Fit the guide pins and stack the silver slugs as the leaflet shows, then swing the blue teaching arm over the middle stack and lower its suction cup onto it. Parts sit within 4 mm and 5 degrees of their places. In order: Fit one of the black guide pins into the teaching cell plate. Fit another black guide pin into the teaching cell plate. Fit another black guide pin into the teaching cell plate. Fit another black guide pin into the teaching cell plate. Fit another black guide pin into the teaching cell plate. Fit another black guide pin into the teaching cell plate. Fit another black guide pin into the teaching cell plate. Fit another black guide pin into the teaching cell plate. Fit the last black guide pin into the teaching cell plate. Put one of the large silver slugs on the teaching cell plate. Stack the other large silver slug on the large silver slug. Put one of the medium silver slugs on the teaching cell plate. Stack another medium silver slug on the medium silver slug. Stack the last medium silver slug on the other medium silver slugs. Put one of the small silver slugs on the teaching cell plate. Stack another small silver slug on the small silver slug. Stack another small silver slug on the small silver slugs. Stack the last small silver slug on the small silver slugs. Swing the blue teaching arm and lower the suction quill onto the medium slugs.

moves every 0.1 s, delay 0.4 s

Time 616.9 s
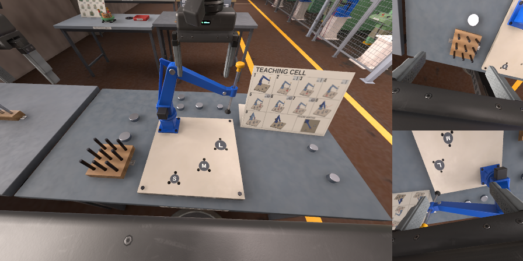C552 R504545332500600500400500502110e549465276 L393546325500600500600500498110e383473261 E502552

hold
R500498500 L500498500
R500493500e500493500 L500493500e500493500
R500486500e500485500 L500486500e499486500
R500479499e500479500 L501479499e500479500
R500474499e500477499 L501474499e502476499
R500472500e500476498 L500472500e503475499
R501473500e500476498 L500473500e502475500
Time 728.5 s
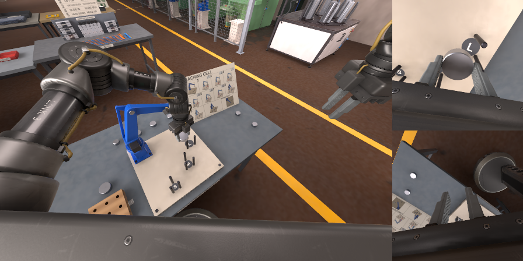C552 R599568320500600500494500400028e634494269 L484639348500600500575500566053e432541331 E502552

hold
hold
L499507499
L498514498
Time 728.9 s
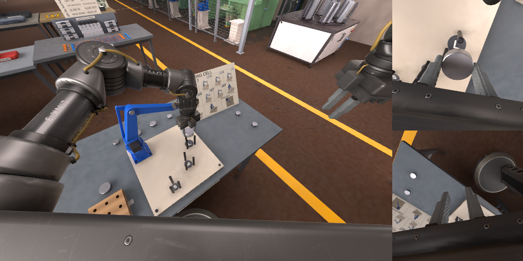C552 R599568320500600500494500400028e634494269 L489638353500600500581500558053e439541331 E502552

L498518498
L499518500
L499525500
L500533500
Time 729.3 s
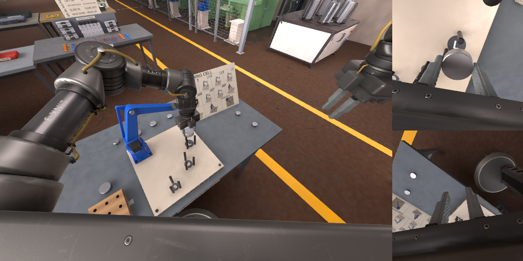C552 R599568320500600500494500400028e634494269 L489639353500600500581500558053e439542331 E502552

L500538499
L500537500
L500529500
L500519500
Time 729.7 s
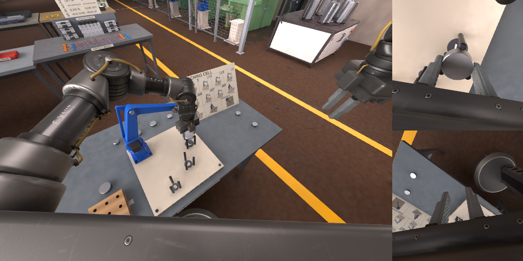C552 R599568320500600500494500400028e634494269 L489648353500600500581500558053e440548331 E502552

L500508499
hold
hold
hold
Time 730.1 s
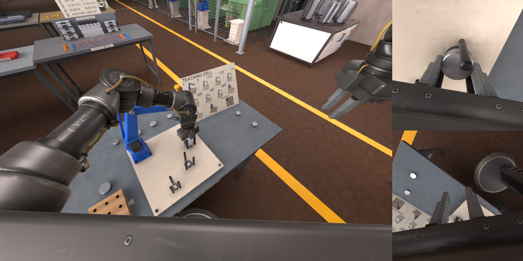C552 R599568320500600500494500400028e634494269 L489662353500600500581500558053e443558330 E502552

L499501500500500500513
hold
L500500500
hold
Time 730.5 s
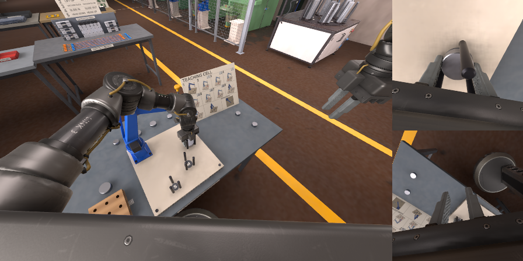C552 R599568320500600500494500400028e634494269 L489664353500600500581500558053e443560330 E502552

hold
hold
L500488500
L499474500
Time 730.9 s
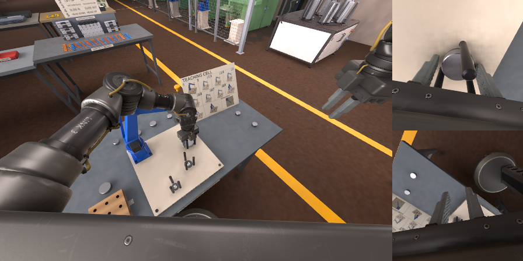C552 R599568320500600500494500400028e634494269 L489664353500600500581500558066e443560330 E502552

L499459501
L499454499500500501514
L497459497500499501500
L492472493499498500500
L479485485499496500500
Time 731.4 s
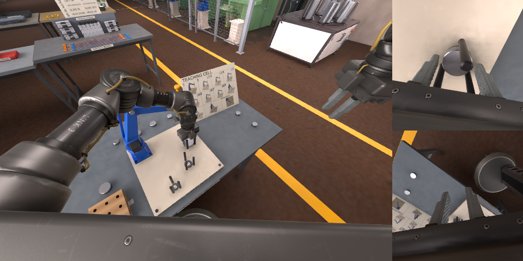C552 R599568320500600500494500400028e634494269 L489659353500600500581499558066e442556331 E502552

L466493475499493500500
L458498468500491500500
L455500464500491500500
L456502461500491500500
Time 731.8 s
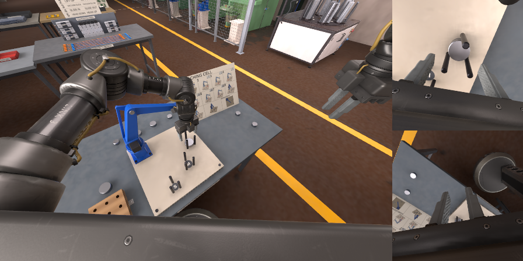C552 R599568320500600500494500400028e634494270 L487644352500600501580500559080e437545331 E502552

L457503460499491500500e457498491
L458504458499491500500e459500489
L459504458499491500500
L459506457499491500500
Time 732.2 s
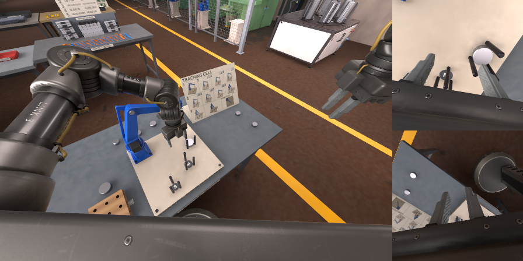C552 R599568320500600500494500400028e634494269 L472642340500600501573500568080e420543330 E502552

L458506459500491500500
L457509460500491501500
L456510463500491501500
L454512466499491500500
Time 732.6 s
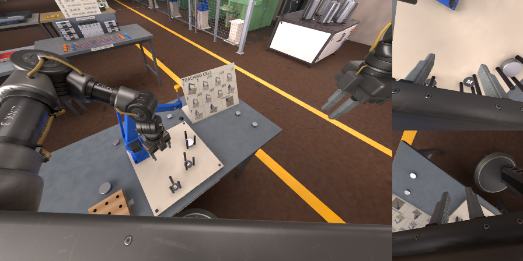C552 R599568320500600500494500400028e634494269 L455643323500600500564500577080e402544325 E502552

L452512470499491500500e450511464
L449512474500490500500e445513453
L447512478500490500500e443516441
L445512482500490500500
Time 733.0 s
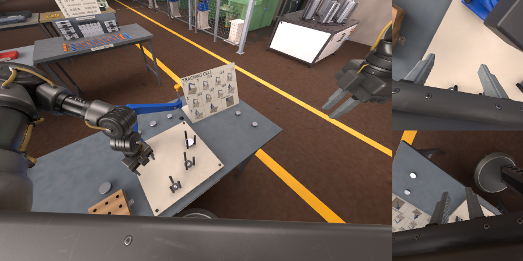C552 R599568320500600500494500400028e634494269 L438647307500600501554500584080e386548318 E502552

L444511485500490501500
L444511488500490501500
L448510491500491500500
L458508494500492500500
